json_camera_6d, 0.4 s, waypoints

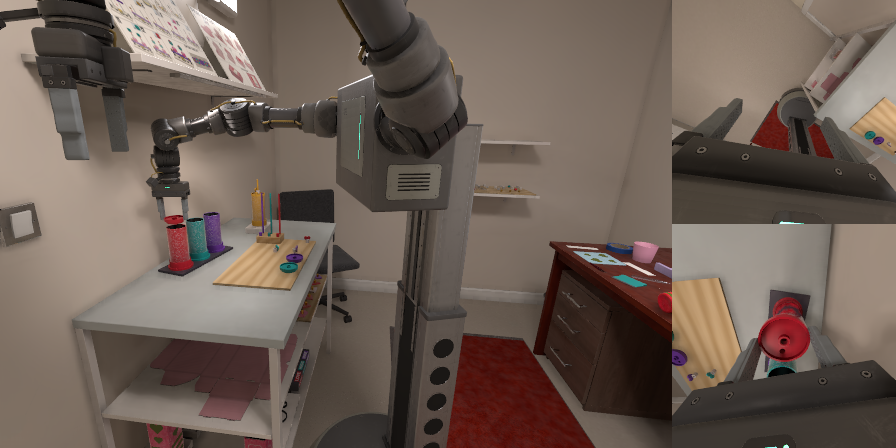R -567 -27 1179, -1 96 28, -100 0 -4, 67. L -299 -100 427, -2 96 28, -21 -28 94, 110. Base. Camera 1380, 2 -96 -28
{"right": {"position": [-0.567, -0.027, 1.179], "rotation": [0.036, 0.276, -0.961, -0.999, -0.002, -0.037], "gripper": 0.067}, "left": {"position": [-0.299, -0.100, 0.427], "rotation": [-0.978, 0.041, -0.204, -0.207, -0.282, 0.937], "gripper": 0.110}, "base": [0.000, 0.000, 0.000]}

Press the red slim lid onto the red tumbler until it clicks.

{"right": {"position": [-0.574, -0.026, 1.180], "rotation": [0.030, 0.280, -0.959, -0.999, -0.007, -0.033], "gripper": 0.057}, "left": {"position": [-0.299, -0.100, 0.428], "rotation": [-0.978, 0.040, -0.203, -0.207, -0.282, 0.937], "gripper": 0.110}, "base": [0.000, 0.000, 0.000]}
